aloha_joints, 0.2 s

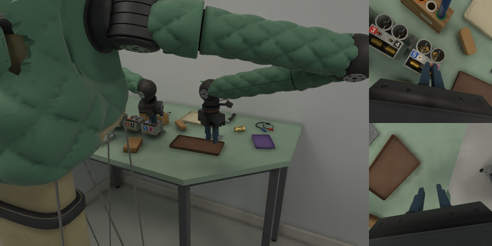R joints 67 72 -105 135 53 -71 100, 463 -326 118, 6 -3 -100, -48 -88 0, 30. L joints 73 29 -111 118 39 -82 115, 611 18 88, 41 10 -91, 23 -97 0, 6. Torso joints 851. Base. Camera -571 -628 658, 85 35 -40, 37 -93 -1
[1.281, 0.503, -1.938, 2.057, 0.672, -1.427, 2.003, 0.06, 1.173, 1.248, -1.828, 2.360, 0.930, -1.245, 1.754, 0.28, 0.851, 0.000, 0.000, 0.000]

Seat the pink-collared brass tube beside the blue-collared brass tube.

[1.280, 0.526, -1.891, 2.017, 0.859, -1.354, 1.898, 0.04, 1.173, 1.249, -1.828, 2.360, 0.929, -1.244, 1.754, 0.28, 0.851, 0.000, 0.000, 0.000]
